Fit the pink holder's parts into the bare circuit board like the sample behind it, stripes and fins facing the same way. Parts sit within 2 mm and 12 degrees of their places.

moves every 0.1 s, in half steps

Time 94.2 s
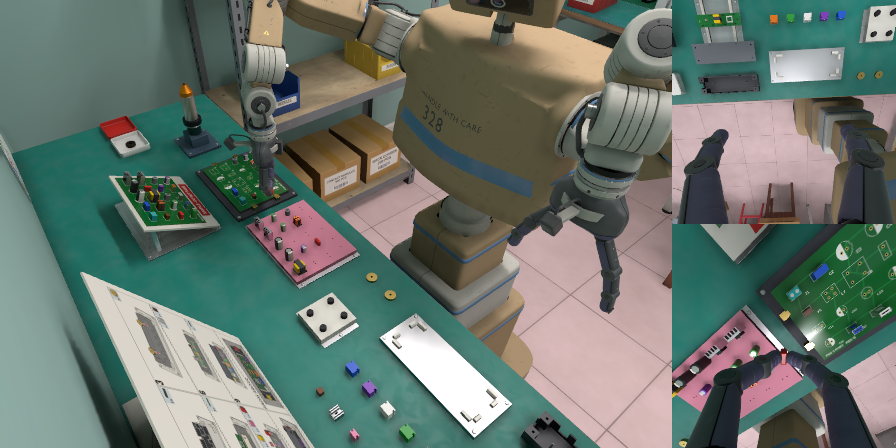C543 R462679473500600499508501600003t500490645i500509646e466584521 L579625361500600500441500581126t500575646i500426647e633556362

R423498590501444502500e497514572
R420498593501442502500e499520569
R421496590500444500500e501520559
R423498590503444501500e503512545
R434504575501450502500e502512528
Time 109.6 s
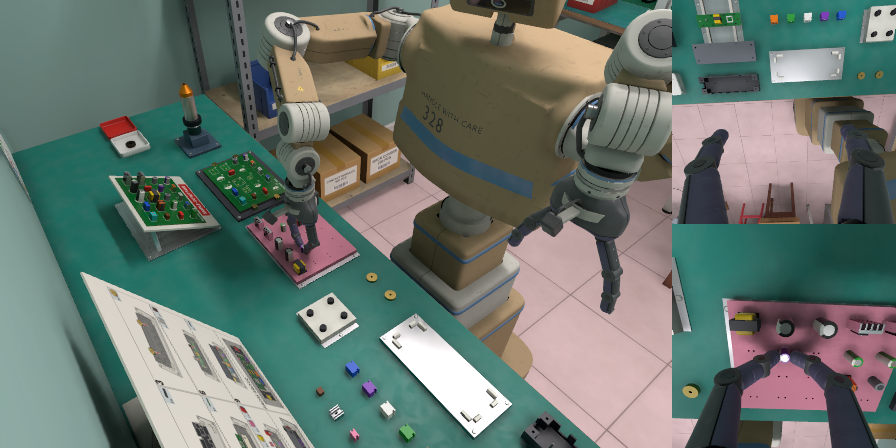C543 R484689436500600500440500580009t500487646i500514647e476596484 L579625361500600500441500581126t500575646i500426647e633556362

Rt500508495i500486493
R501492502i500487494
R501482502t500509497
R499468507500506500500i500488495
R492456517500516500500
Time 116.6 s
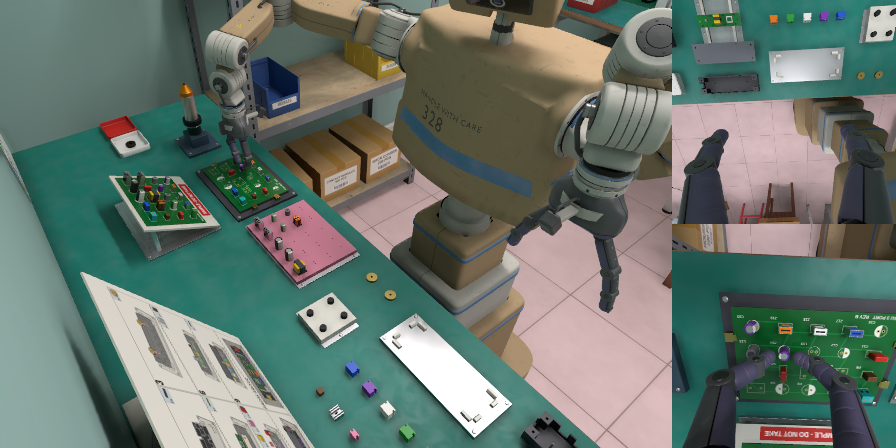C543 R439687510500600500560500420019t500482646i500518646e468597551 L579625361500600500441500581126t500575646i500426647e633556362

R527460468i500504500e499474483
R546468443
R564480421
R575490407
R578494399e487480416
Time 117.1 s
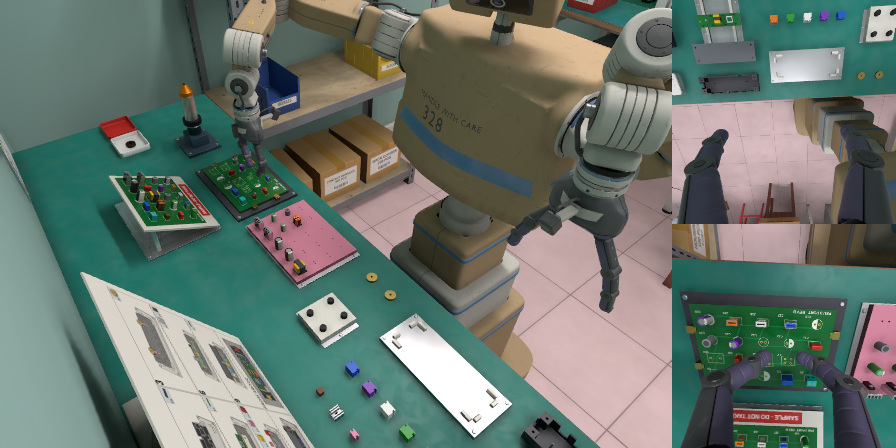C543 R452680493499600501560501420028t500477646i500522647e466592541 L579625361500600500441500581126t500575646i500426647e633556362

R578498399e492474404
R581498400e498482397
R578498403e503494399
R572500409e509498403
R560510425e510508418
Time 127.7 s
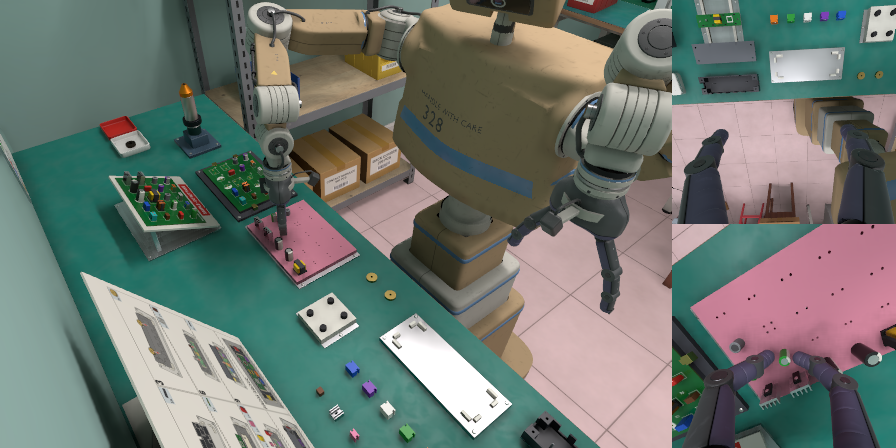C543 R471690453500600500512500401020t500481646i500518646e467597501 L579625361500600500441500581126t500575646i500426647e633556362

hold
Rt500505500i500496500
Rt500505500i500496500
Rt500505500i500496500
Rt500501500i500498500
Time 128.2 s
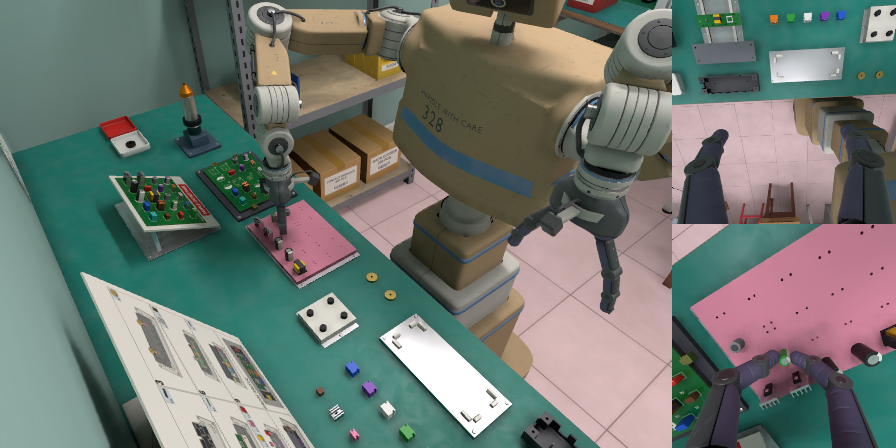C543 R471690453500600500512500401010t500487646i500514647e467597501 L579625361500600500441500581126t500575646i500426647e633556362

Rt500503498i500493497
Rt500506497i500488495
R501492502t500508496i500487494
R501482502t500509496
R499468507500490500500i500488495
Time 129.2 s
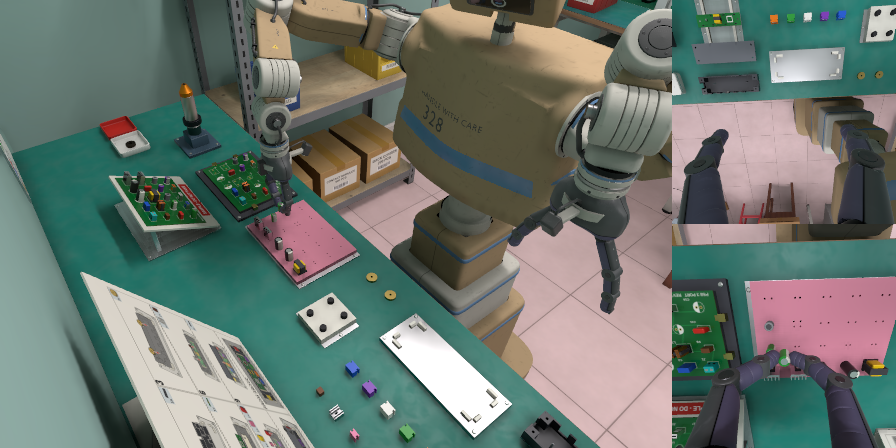C543 R470679460500600500562500421008t500488646i500512646e467588509 L579625361500600500441500581126t500575646i500426647e633556362

R493496545500396500500e499480536
R492498548501392502500
R492498548501392502500
R491498546502392499500
R493498545502394499500
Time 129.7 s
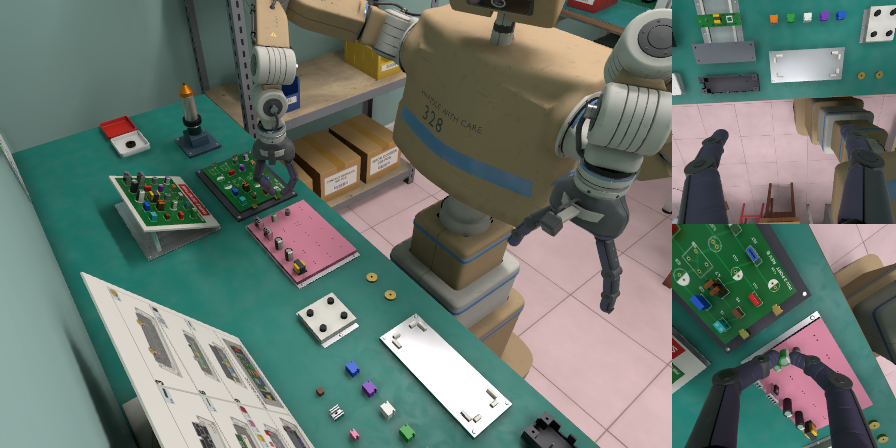C543 R467679471500600500600500499008t500488646i500512646e466584520 L579625361500600500441500581126t500575646i500426647e633556362

R493498545500394500500
R491496546500392500500
R492498548500392500500
R493498545500394500500
R493498545501394502500e500510542
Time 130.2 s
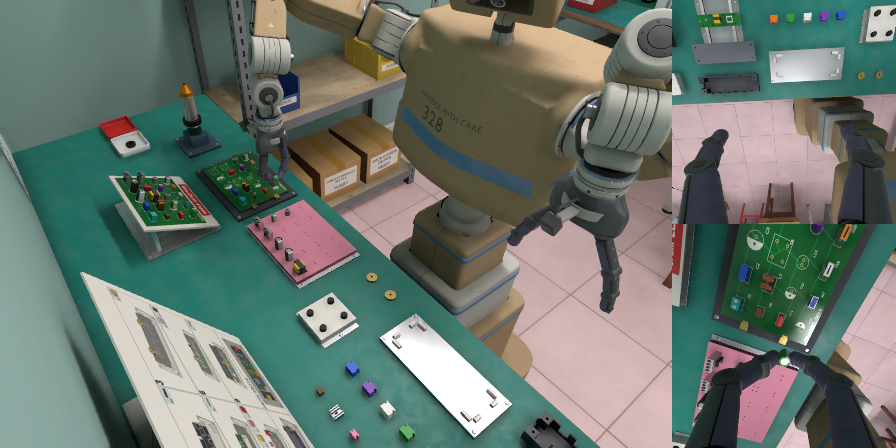C543 R465679483501600500556500583008t500488646i500512646e467584532 L579625361500600500441500581126t500575646i500426647e633556362

R493504541501406502500e497524537
R496514533500424500500e498522528
R497520521500450500500
R499526512500476500500
R500526504500490500500
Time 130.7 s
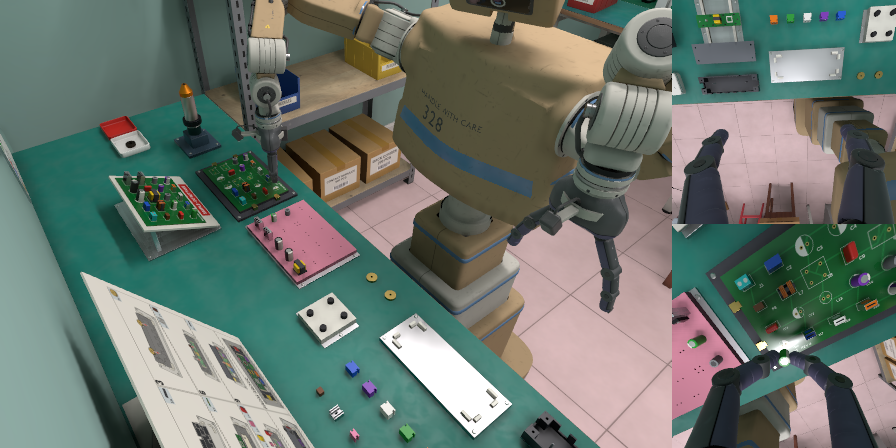C543 R463683491500600500491500600008t500488646i500512646e466589539 L579625361500600500441500581126t500575646i500426647e633556362

R501518502
R503510501
hold
hold
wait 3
R502496499
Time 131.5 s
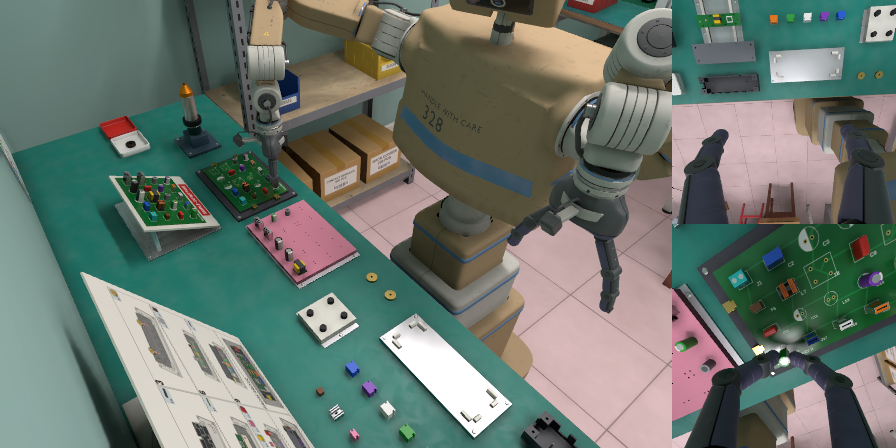C543 R463687491500600500489500599008t500488646i500512646e466590538 L579625361500600500441500581126t500575646i500426647e633556362

hold
hold
hold
R503500501
R503506501
R501508502
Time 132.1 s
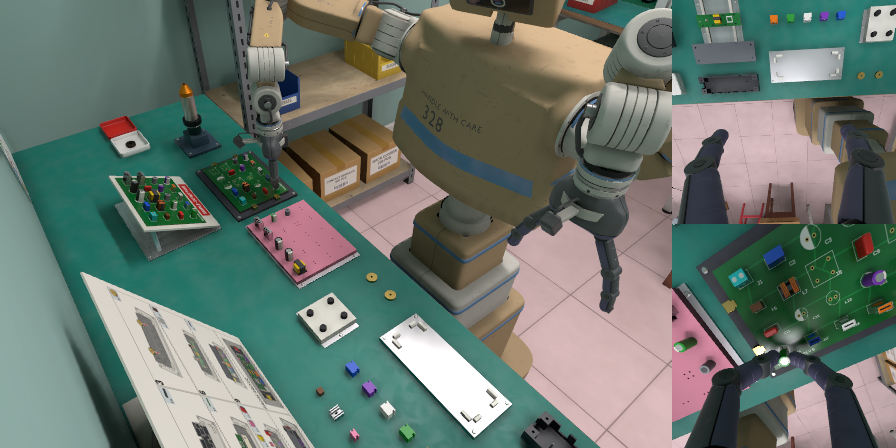C543 R463688491500600500489500599008t500488646i500512646e465591538 L579625361500600500441500581126t500575646i500426647e633556362

R501506502
R500504500
R502504499
R503502501
hold
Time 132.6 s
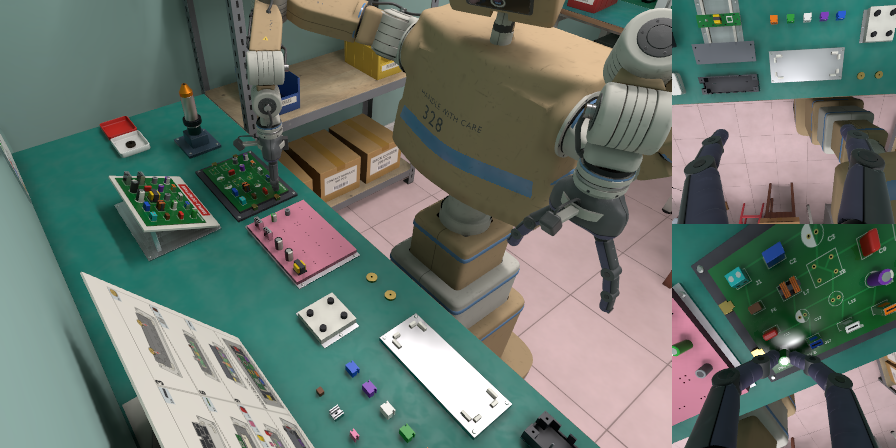C543 R463689491500600500489500599008t500488646i500512646e465592537 L579625361500600500441500581126t500575646i500426647e633556362

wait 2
Rt500504498i500494498
Rt500501500i500499500
Rt500498500i500502500
Rt500496500i500504500
hold
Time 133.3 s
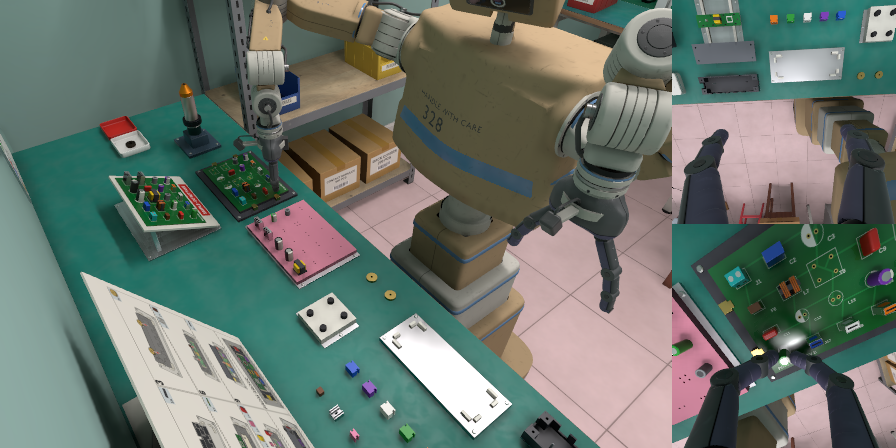C543 R463689491500600500489500599011t500486646i500514646e465592537 L579625361500600500441500581126t500575646i500426647e633556362

Ri500502500
Rt500498500
Ri500501500
R501492502
R501482502
R504470498
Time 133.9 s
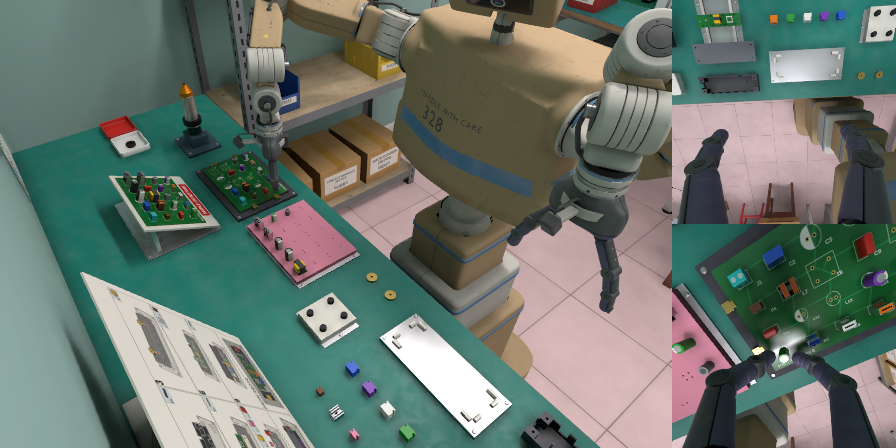C543 R463687491500600500489500599018t500482646i500517646e465591538 L579625361500600500441500581126t500575646i500426647e633556362

R504460494500502500500
R509462476500510500500t500494500i500506500
R515472451500522500500
R521486428500532500500
R527494408500540500500
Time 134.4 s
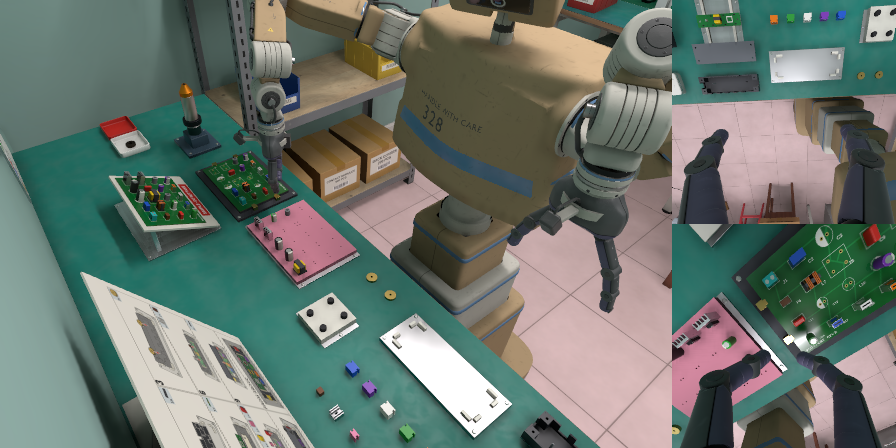C543 R466680478500600500507500600030t500476646i500523646e465587529 L579625361500600500441500581126t500575646i500426647e633556362

R530496400500544500500
R532496394500546500500
R534498393500546500500
R532498394498546501500
R532498394498548501500
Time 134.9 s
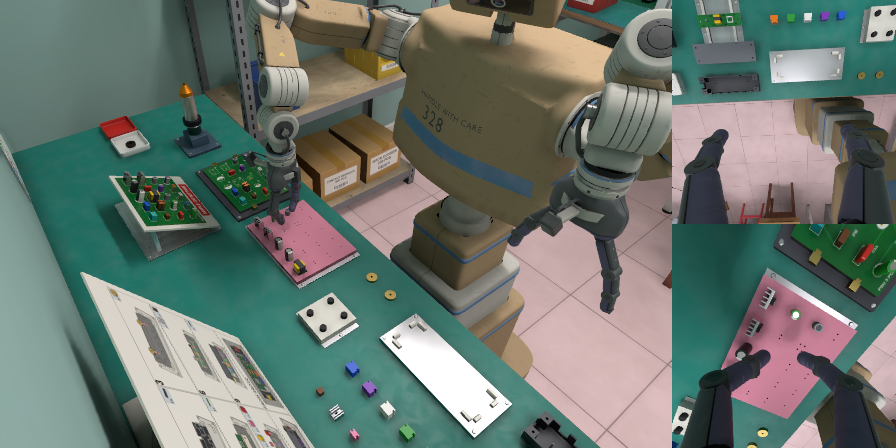C543 R475680449500600501549499587030t500476646i500523646e469589501 L579625361500600500441500581126t500575646i500426647e633556362

R532496394498548501500
R528498400498544501500
R528502405498542501500e557514411
R523510423498536501500e557512424
R516518444498526501500e545514446
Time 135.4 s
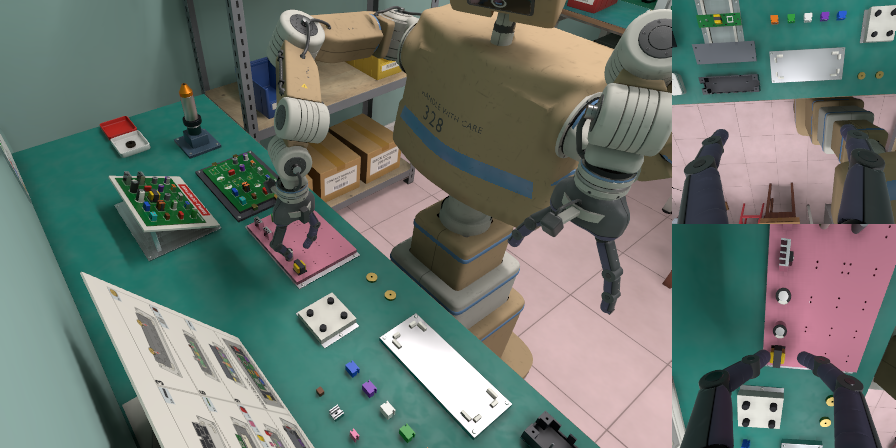C543 R482682424501600501577499563030t500476646i500523646e483593476 L579625361500600500441500581126t500575646i500426647e633556362

R508526470498514501500
R503532488498506501500
R499526498
R500518504
R502510504
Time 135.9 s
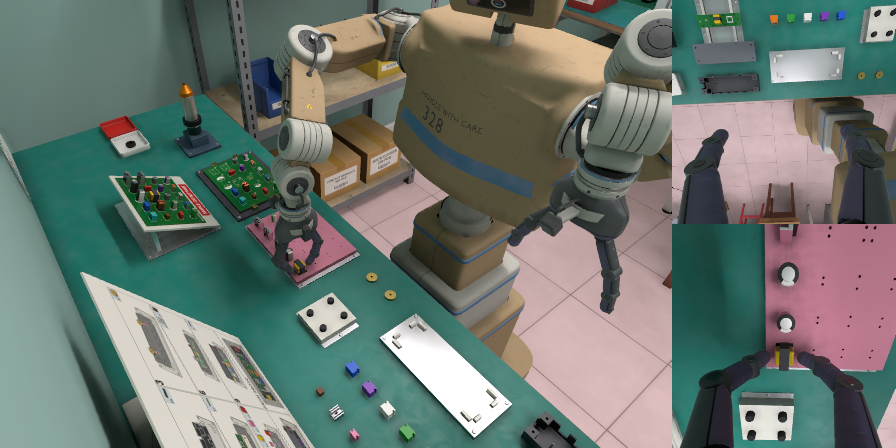C543 R482689421500600501580499560030t500476646i500523646e486598472 L579625361500600500441500581126t500575646i500426647e633556363

hold
hold
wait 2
R500498504
hold
R501498506
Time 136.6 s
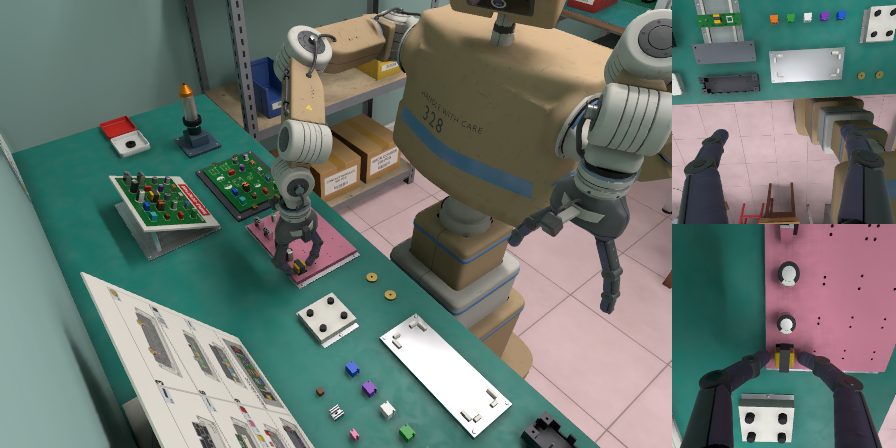C543 R482690421500600500580500560030t500476646i500523646e486598472 L579625361500600500441500581126t500575646i500426647e633556363

hold
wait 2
Rt500505500i500496500
hold
Rt500505500i500496500
Rt500505500i500496500
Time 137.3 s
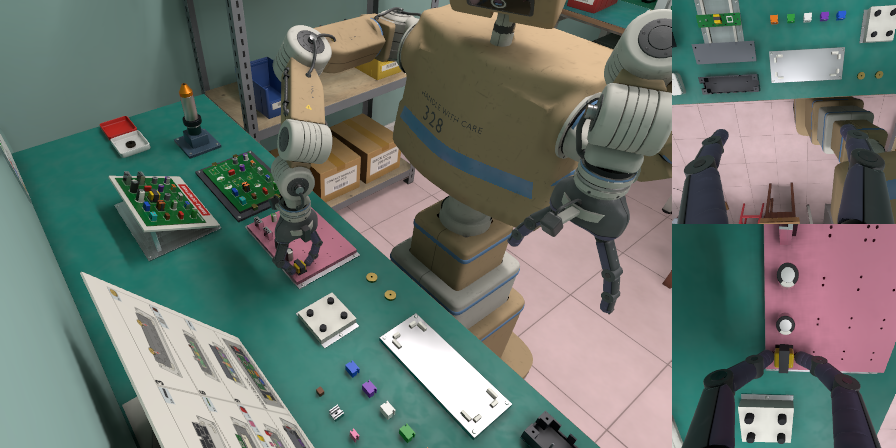C543 R482690422500600500580500560022t500481646i500520646e486598472 L579625361500600500441500581126t500575646i500426647e633556363

Rt500505500i500496500
Rt500499500i500495500
Rt500502499i500496499
Rt500506497i500491496
Rt500511496i500489495
hold
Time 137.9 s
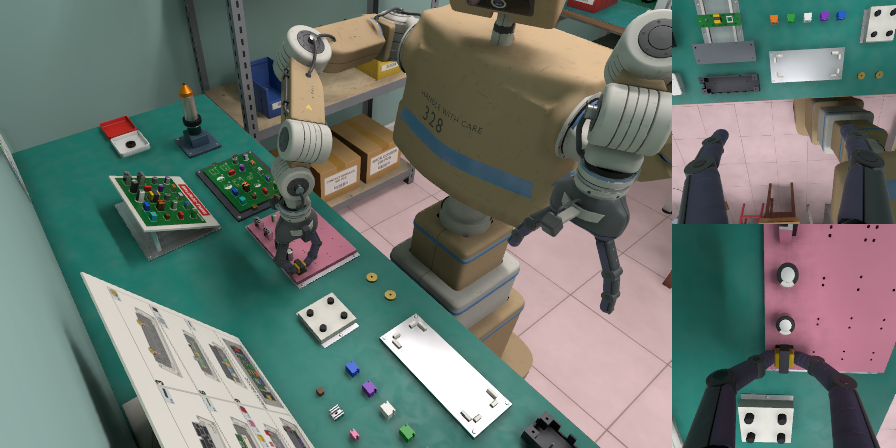C543 R482690422500600500580500560017t500483646i500517646e486598472 L579625361500600500441500581126t500575646i500426647e633556363

R499490503i500489496
R501480502t500508497i500488496
R501468506
R497456512
R486454527
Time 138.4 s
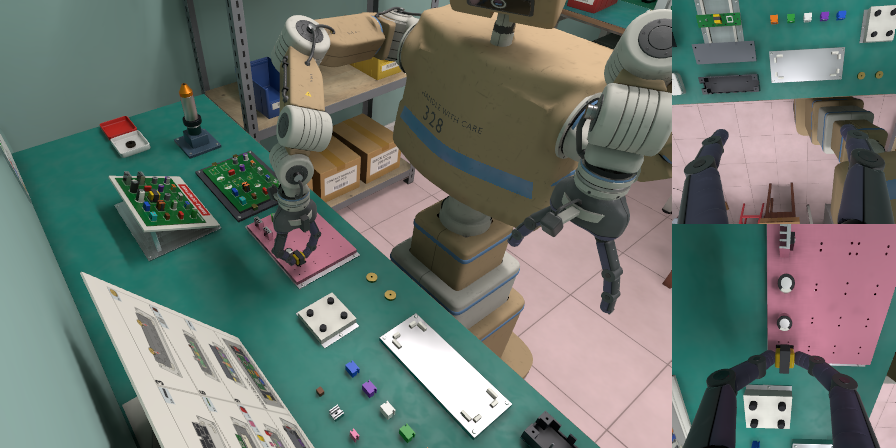C543 R482682423500600500580500560017t500484646i500517646e485594473 L579625361500600500441500581126t500575646i500426647e633556363

R476464547
R464478568
R452490587
R446496596
R445498599
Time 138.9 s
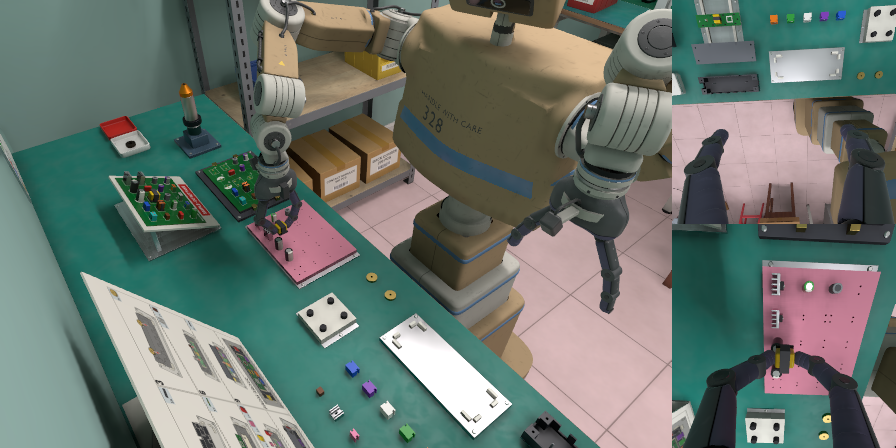C543 R470679443500600500580500560017t500484646i500517646e473589491 L579625361500600500441500581126t500575646i500426647e633556362

R444498602
R446496601
R447496598e480494580
R445498599e487494579
R445498599e491498579
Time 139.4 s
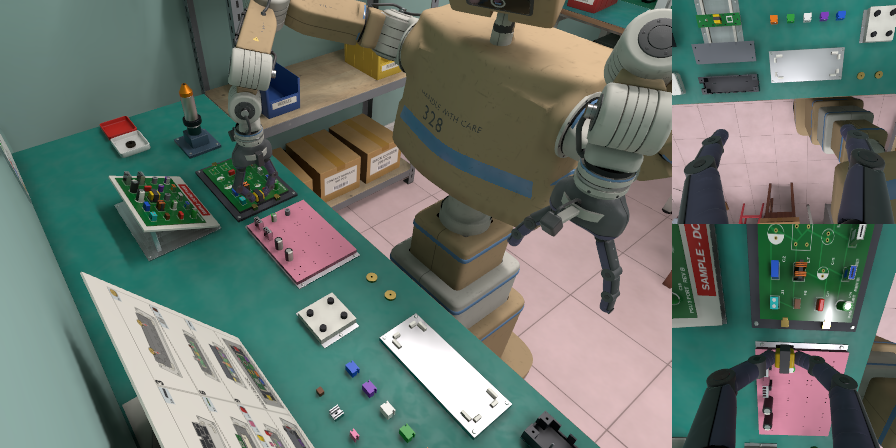C543 R455679470500600500580500560017t500484646i500517646e466588516 L579625361500600500441500581126t500575646i500426647e633556362

R446498596e496500575
R446498596
R447498594
R455504583
R465512565
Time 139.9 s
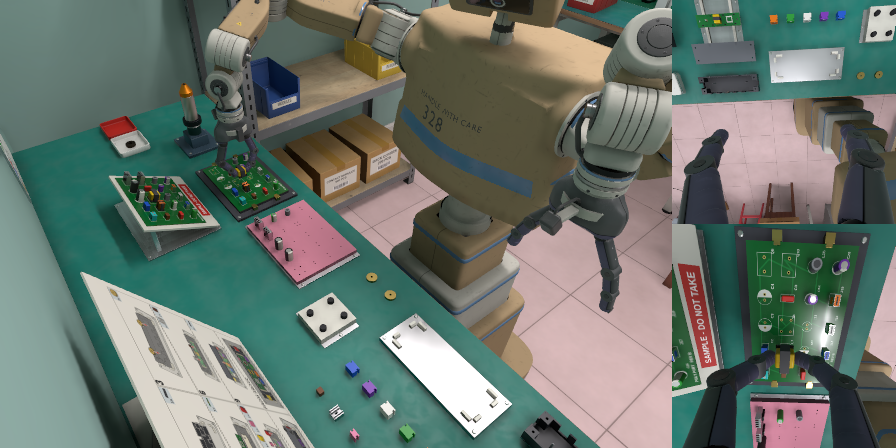C543 R441680494501600500580499560017t500484646i500517646e466589536 L579625361500600500441500581126t500575646i500426647e633556362

R478520542
R490526520
R497524508
R501518502
R503510501
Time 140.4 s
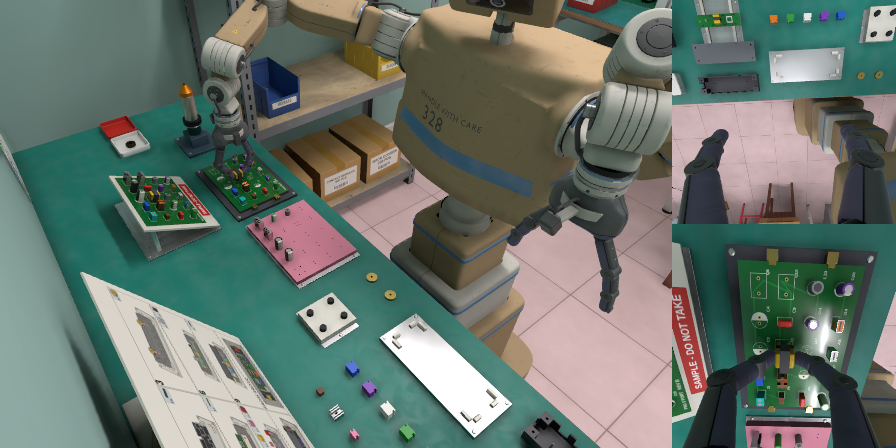C543 R438686498501600500580499560017t500484646i500517646e465593539 L579625361500600500441500581126t500575646i500426647e633556362

hold
hold
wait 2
R502496499
R503496496
hold
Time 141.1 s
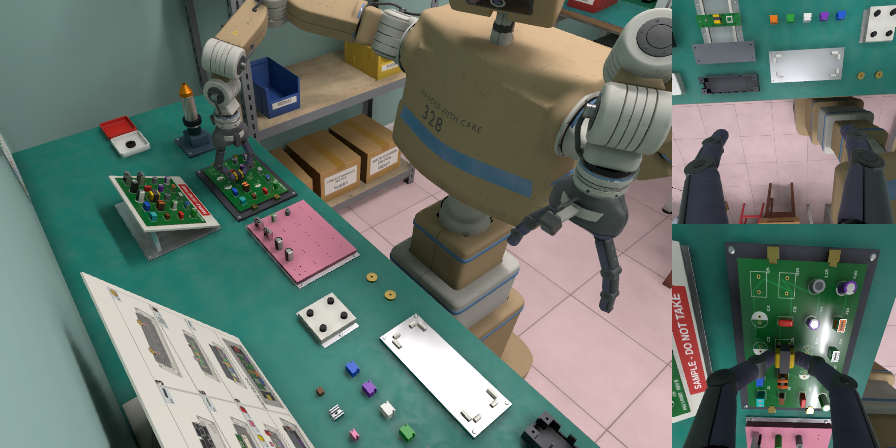C543 R438686498500600500580500560017t500484646i500517646e465593538 L579625361500600500441500581126t500575646i500426647e633556362

hold
hold
R503500501
R503504501
R503506501
R503506501
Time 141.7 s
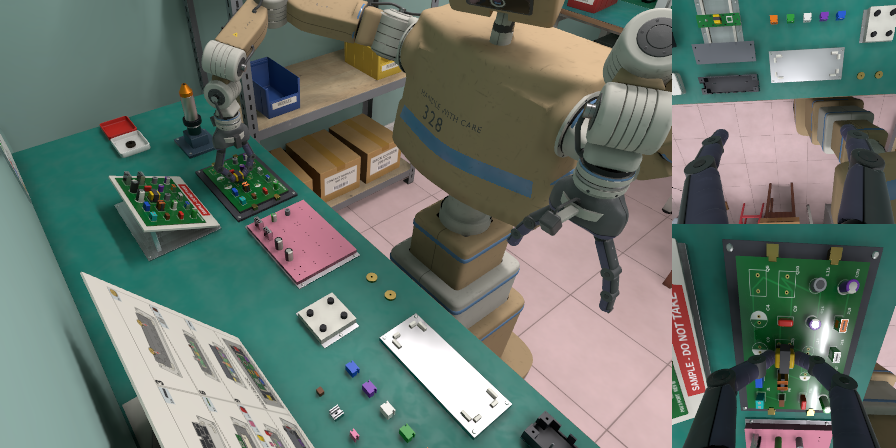C543 R438687497500600500580500560017t500484646i500517646e465594538 L579625361500600500441500581126t500575646i500426647e633556362

R503506501
R501504502
R501502502
hold
hold
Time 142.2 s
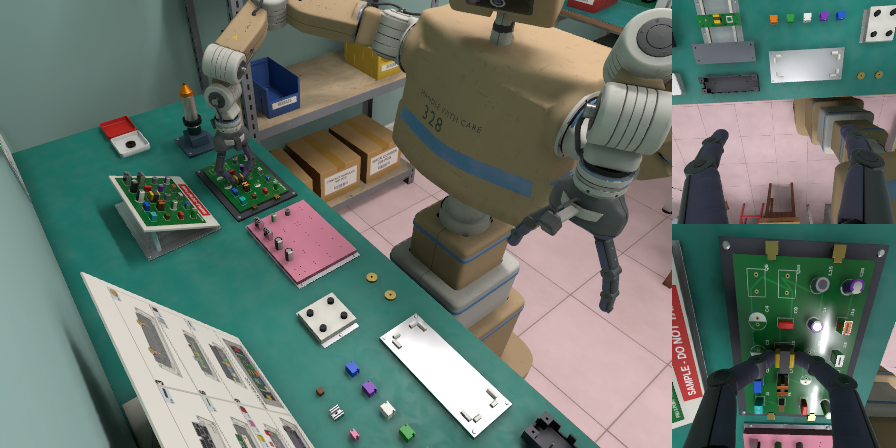C543 R438689498500600500580500560017t500484646i500517646e465595538 L579625361500600500441500581126t500575646i500426647e633556362

hold
Rt500504499i500494498
Rt500501500i500499500
Rt500498500i500502500
Rt500496500i500504500
hold
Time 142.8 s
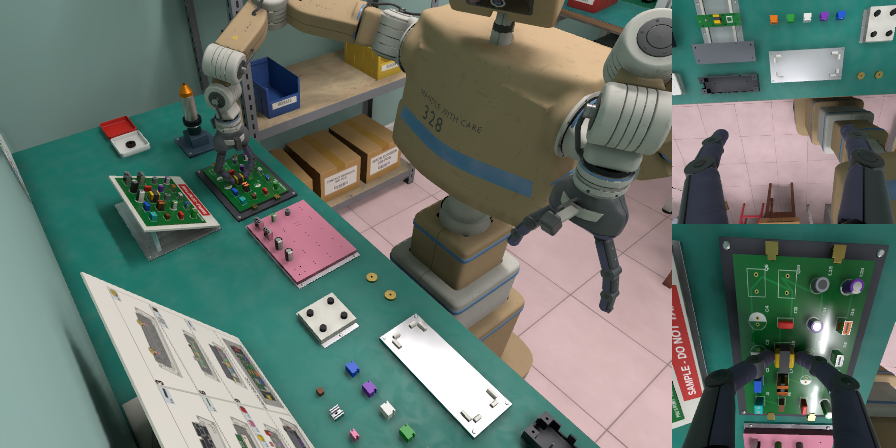C543 R438689498500600500580500560023t500480646i500520646e465595538 L579625361500600500441500581126t500575646i500426647e633556362

Ri500502500
Rt500499500
Rt500499500
R502492499t500499500
R503482501t500499500
R504468498i500501500
R506458493
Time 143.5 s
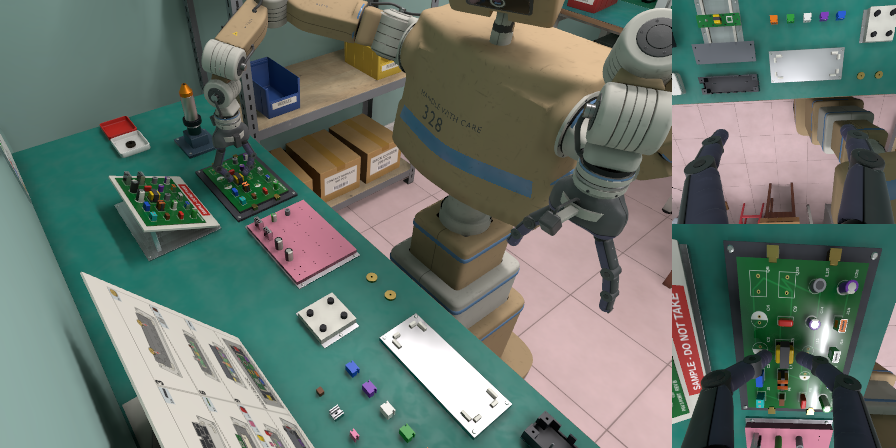C543 R438687498500600500580500560027t500478646i500521646e465593539 L579625361500600500441500581126t500575646i500426647e633556362

R514460478t500502499i500497499
R525474459t500506499i500492498
R533486438t500501500i500498500
R542494420t500504499i500495499
R548496409t500500501i500500501
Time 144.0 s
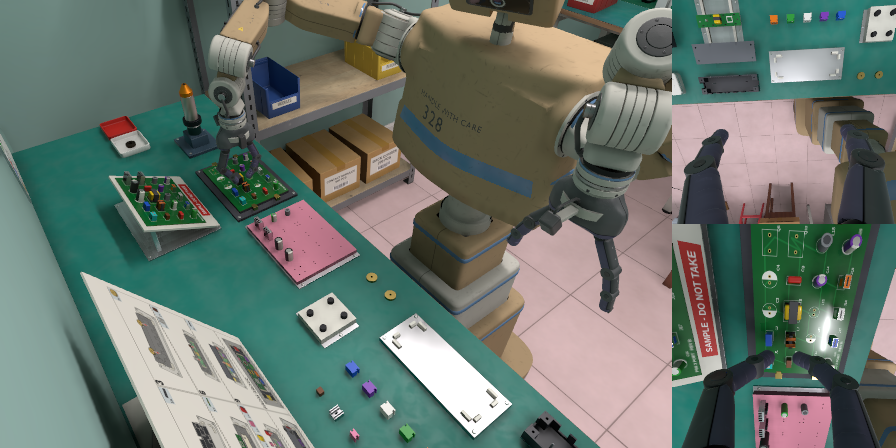C543 R445680484500600500580500560019t500481645i500517646e465590530 L579625361500600500441500581126t500575646i500426647e633556362

R548496409t500499501i500502501
R548498409
R548498409
R547500412
R544500415498500501500
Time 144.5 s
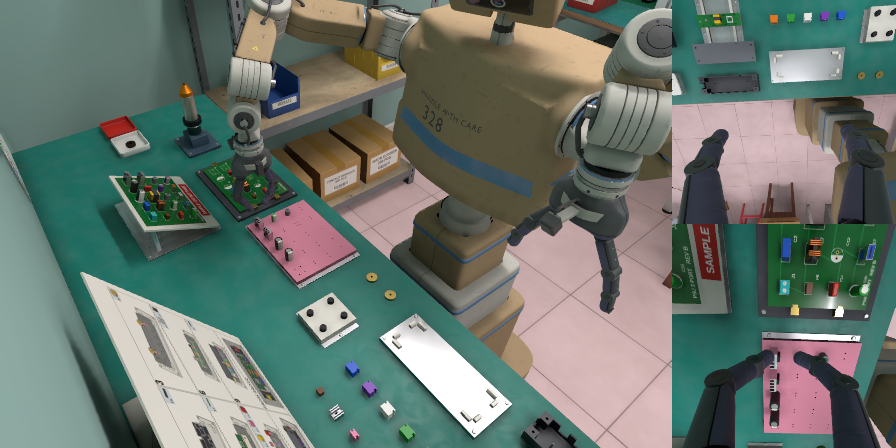C543 R457680459500600501580499560022t500480646i500519646e466590508 L579625361500600500441500581126t500575646i500426647e633556362

R538508431e520508431
R526520452e517510448
R515528475e508518470
R506530490
R502526499
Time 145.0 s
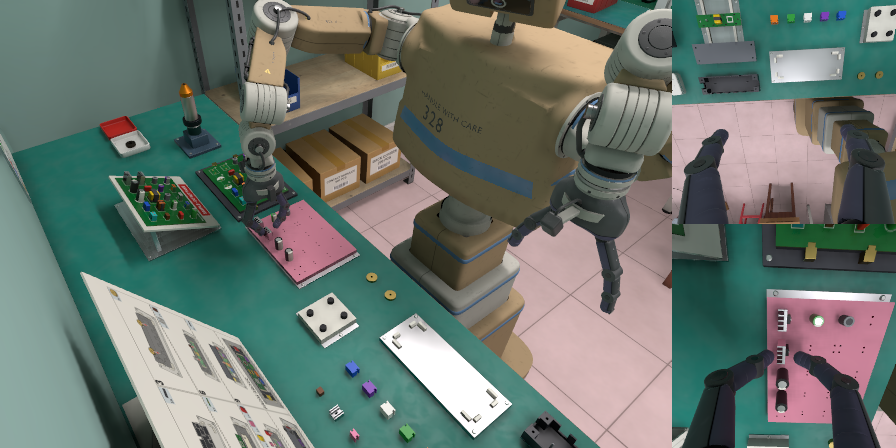C543 R464686447500600500580500560022t500480646i500519646e470594496 L579625361500600500441500581126t500575646i500426647e633556362

R501520502
R501512502
hold
hold
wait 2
R500498504
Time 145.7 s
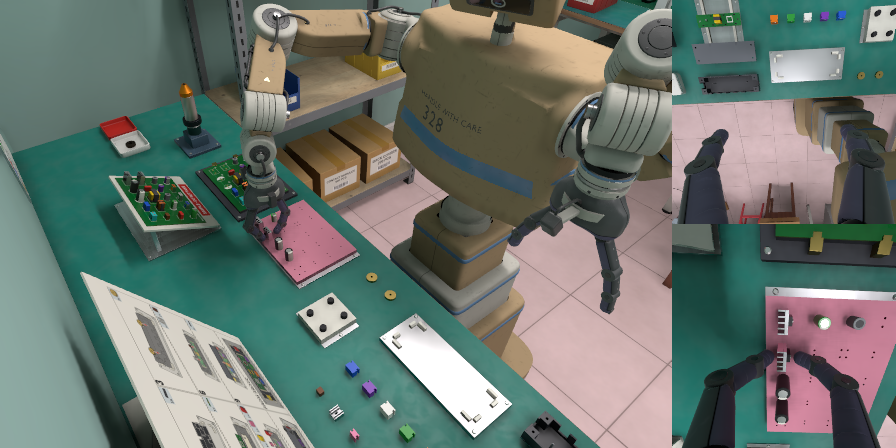C543 R464689446500600500580500560022t500480646i500519646e469596495 L579625361500600500441500581126t500575646i500426647e633556362

R499498507
hold
hold
hold
Rt500505500i500495500
hold
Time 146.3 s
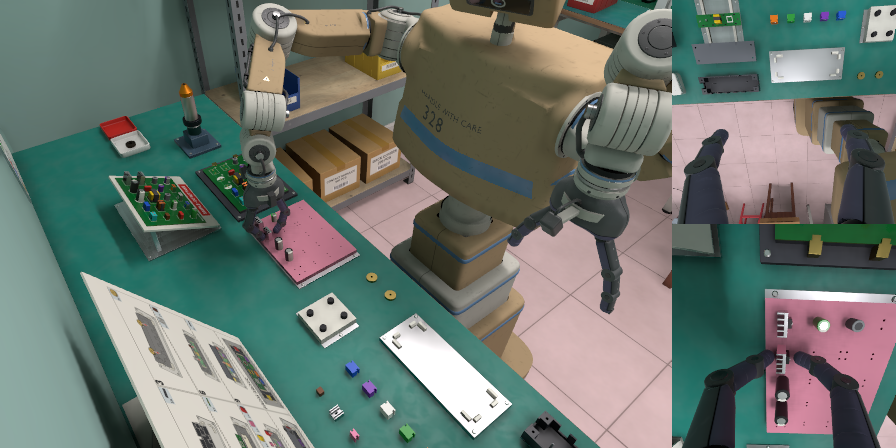C543 R463690447500600500580500560020t500481646i500518646e469596496 L579625361500600500441500581126t500575646i500426647e633556362

Rt500506500
Rt500506500i500495500
Rt500501500i500495500
Rt500503499i500497499
Rt500506497i500492496
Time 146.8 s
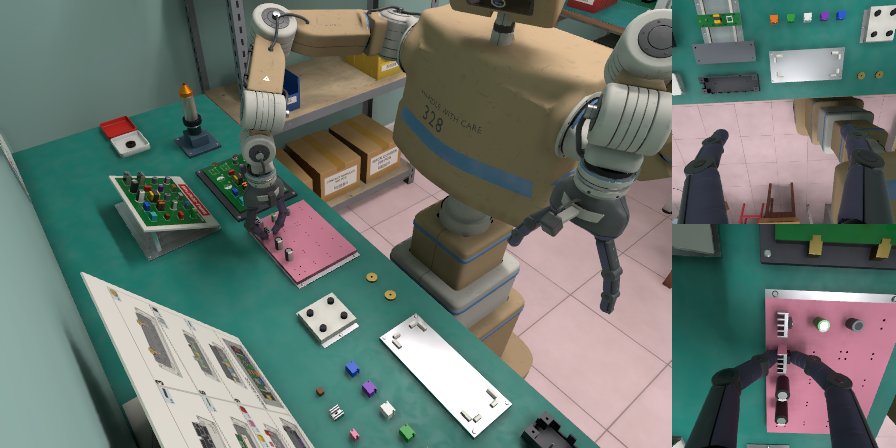C543 R463689447500600500580500560011t500486647i500514647e469596496 L579625361500600500441500581126t500575646i500426647e633556362

Rt500510495i500488494
R501492502
R501482502t500509496i500488495
R500468504
R496456511i500487495
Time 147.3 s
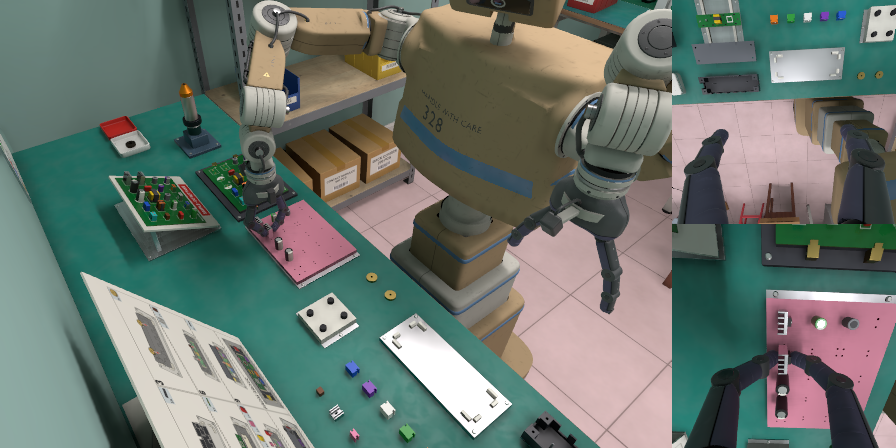C543 R463686447500600500580500560009t500487646i500513646e469594496 L579625361500600500441500581126t500575646i500426647e633556362

R487454524
R474464543
R457478564
R444488582
R437496592
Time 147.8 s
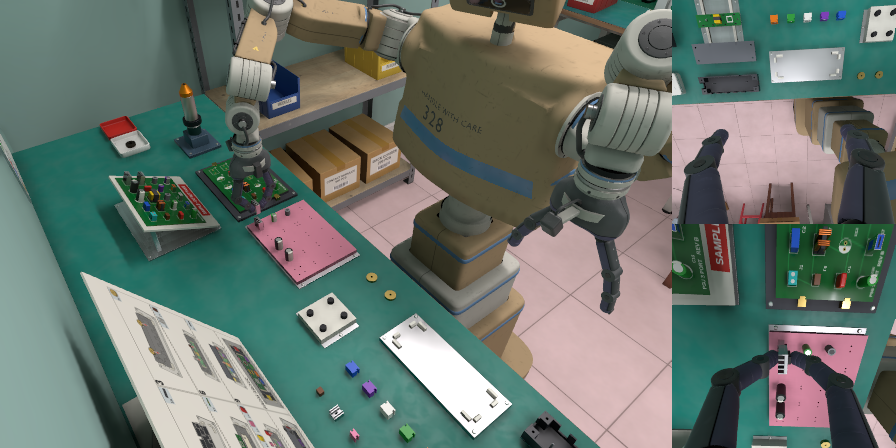C543 R454679460500600500580500560009t500487646i500513646e466589509 L579625361500600500441500581126t500575646i500426647e633556362

R436498594
R438498593
R439498591e499494554
R438498593e501496548
R438496593
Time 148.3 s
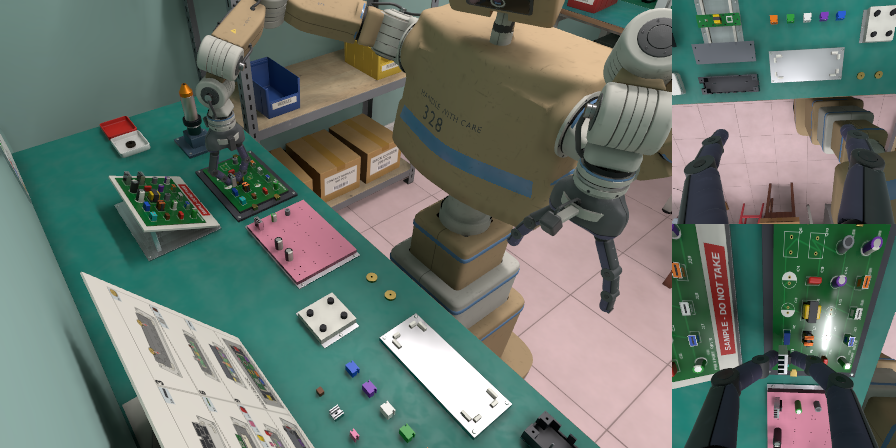C543 R437679485500600500580500560009t500487646i500513646e465589527 L579625361500600500441500581126t500575646i500426647e633556362

R438498593
R440498588
R446504578
R459512559
R476520538
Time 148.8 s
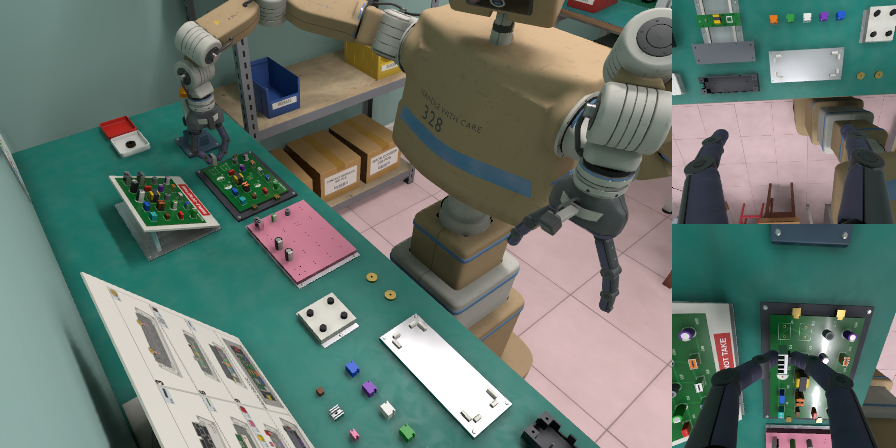C543 R422680507501600499580500560009t500487646i500513646e465592535 L579625361500600500441500581126t500575646i500426647e633556362

R490526520
R497524508e495526498
R501518502e495526498
R504508498
R504502500
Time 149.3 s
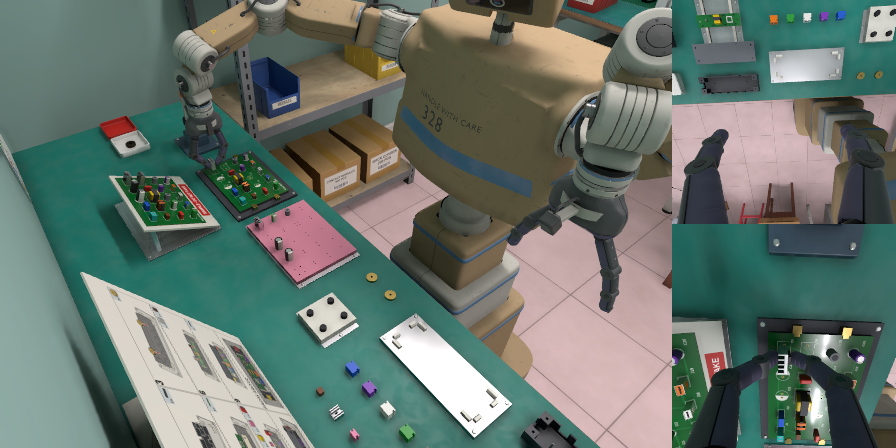C543 R420686509500600500580500560009t500487646i500513646e464597535 L578625361500600500441500581126t500575646i500426647e633556362

hold
hold
R502496499
R502498499
R501504497
R501506497
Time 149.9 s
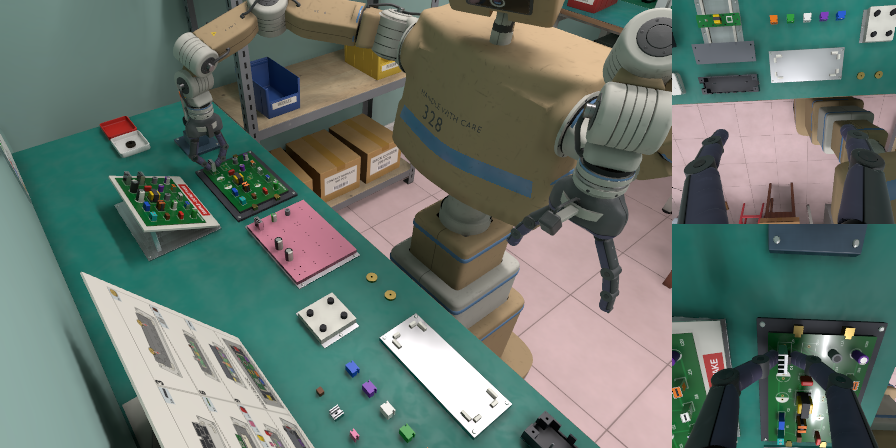C543 R420688509500600500580500560009t500487646i500513646e464597535 L579625361500600500441500581126t500575646i500426647e633556362

R502504499
R504504500
R504504500
R503502501
hold
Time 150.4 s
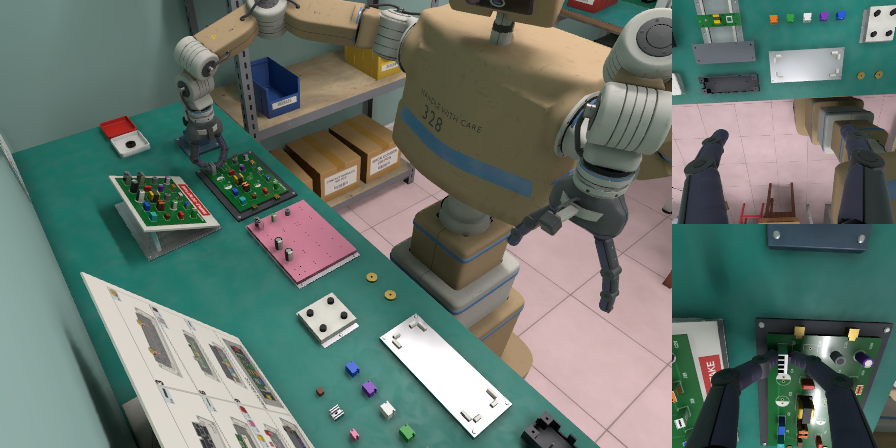C543 R420689509500600500580500560009t500487646i500513646e463598535 L579625361500600500441500581126t500575646i500426647e633556362

hold
hold
hold
R504496498
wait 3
Rt500505498i500493497
Rt500501500i500499500
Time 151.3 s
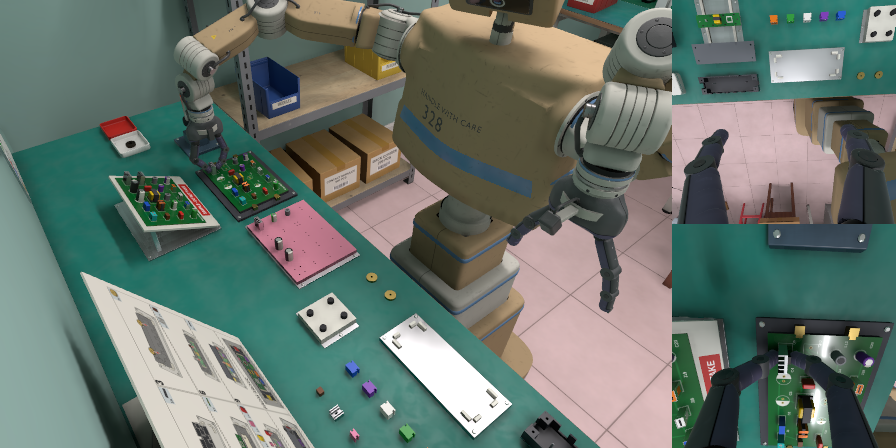C543 R420689509500600500580500560010t500487646i500514646e463598535 L579625361500600500441500581126t500575646i500426647e633556362

Rt500498500i500502500
Rt500496500i500503500
hold
Ri500502500
Rt500498500
hold
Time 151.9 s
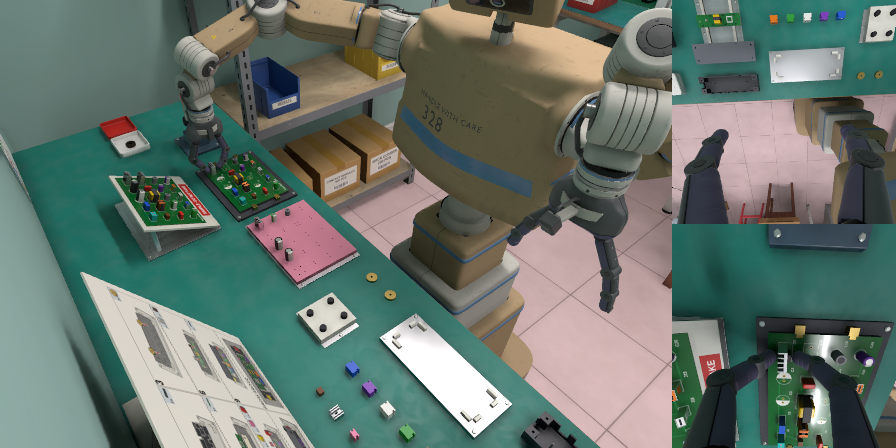C543 R420689508500600500580500560018t500482646i500517646e463598535 L579625361500600500441500581126t500575646i500426647e633556362

R503492501
R503482501
R504470498
R505460497
R512460488500496500500t500497500i500504500
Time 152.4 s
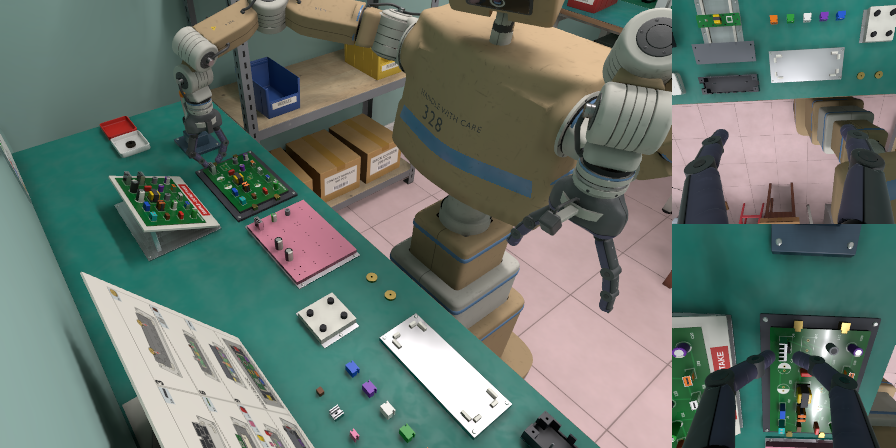C543 R420683508500600500580500560019t500482646i500518646e464596535 L579625361500600500441500581126t500575646i500426647e633556362

R526472470500490500500
R541484447500482500500i500503500
R557492424500476500500
R568496410500472500500
R572496404500468500500
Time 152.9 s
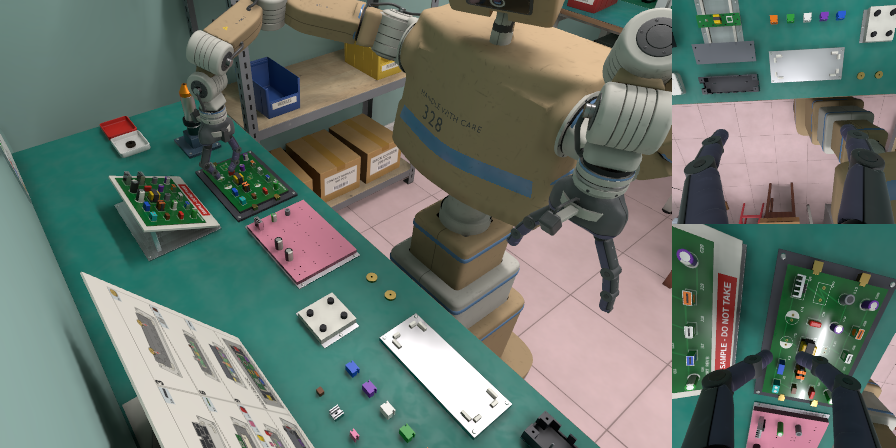C543 R434680489499600500566500575026t500479646i500521646e464592532 L579625361500600500441500581126t500575646i500426647e633556362

R573496401500468500500
R572498404499468498500e503490428
R573498401499468498500
R572498404499468498500
R573498406499468498500
